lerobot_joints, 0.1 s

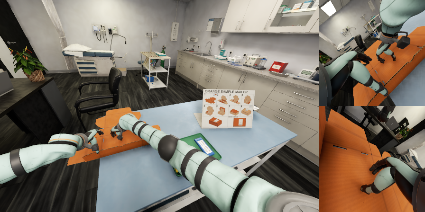R joints 74 5 -36 28 68 -54 -5, 667 11 15, 1 0 -100, 74 67 1, 46, tips 13 10 104, 18 69 106, 3 68 105. L joints 76 54 -76 104 52 -58 94, 577 89 116, 14 -21 -97, -97 18 -18, 81, tips 12 11 103, 17 -89 104, 3 -89 105. Torso joints 225. Base. Head -23 26. Camera 152 -35 587, 75 -35 -56, -38 -92 6
{"right_j1.pos": 73.7, "right_j2.pos": 5.4, "right_j3.pos": -35.6, "right_j4.pos": 28.0, "right_j5.pos": 68.3, "right_j6.pos": -54.3, "right_j7.pos": -4.7, "right_grip.pos": 57, "right_thumb_x.pos": 12.7, "right_thumb_y.pos": 9.5, "right_thumb_z.pos": 104.4, "right_index_x.pos": 17.6, "right_index_y.pos": 69.1, "right_index_z.pos": 105.7, "right_middle_x.pos": 3.1, "right_middle_y.pos": 67.6, "right_middle_z.pos": 105.2, "left_j1.pos": 76.0, "left_j2.pos": 53.5, "left_j3.pos": -75.6, "left_j4.pos": 103.5, "left_j5.pos": 52.2, "left_j6.pos": -57.9, "left_j7.pos": 93.8, "left_grip.pos": 100, "left_thumb_x.pos": 12.5, "left_thumb_y.pos": 10.5, "left_thumb_z.pos": 103.2, "left_index_x.pos": 17.5, "left_index_y.pos": -88.7, "left_index_z.pos": 104.0, "left_middle_x.pos": 3.4, "left_middle_y.pos": -89.3, "left_middle_z.pos": 105.3, "t1.pos": 224.7, "forward.pos": 0.0, "left.pos": 0.0, "turn_left.pos": 0.0, "pan.pos": -22.8, "tilt.pos": 26.5}

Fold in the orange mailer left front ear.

{"right_j1.pos": 71.5, "right_j2.pos": 6.0, "right_j3.pos": -36.6, "right_j4.pos": 31.1, "right_j5.pos": 66.9, "right_j6.pos": -54.2, "right_j7.pos": -2.7, "right_grip.pos": 37, "right_thumb_x.pos": 14.8, "right_thumb_y.pos": 19.0, "right_thumb_z.pos": 104.3, "right_index_x.pos": 17.7, "right_index_y.pos": 65.1, "right_index_z.pos": 105.7, "right_middle_x.pos": 3.4, "right_middle_y.pos": 68.8, "right_middle_z.pos": 105.6, "left_j1.pos": 75.9, "left_j2.pos": 53.7, "left_j3.pos": -75.5, "left_j4.pos": 104.2, "left_j5.pos": 52.2, "left_j6.pos": -58.4, "left_j7.pos": 94.2, "left_grip.pos": 100, "left_thumb_x.pos": 12.6, "left_thumb_y.pos": 10.4, "left_thumb_z.pos": 103.5, "left_index_x.pos": 17.4, "left_index_y.pos": -88.6, "left_index_z.pos": 103.9, "left_middle_x.pos": 3.2, "left_middle_y.pos": -89.3, "left_middle_z.pos": 105.1, "t1.pos": 223.9, "forward.pos": -0.1, "left.pos": 0.1, "turn_left.pos": 0.0, "pan.pos": -22.7, "tilt.pos": 26.5}
